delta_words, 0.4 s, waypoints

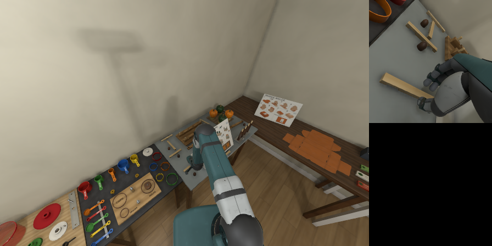R 56 982 533, 14 99 8, -39 -2 92, 23, tips 16 29 123, 23 66 125, 6 67 124. Base. Camera 1033, 0 68 73, 100 0 0

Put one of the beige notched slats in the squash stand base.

R left 10 down 5 away 7 tipnear 1 ccw 1 tipright 1 open 10t499494501i500505500m500504501
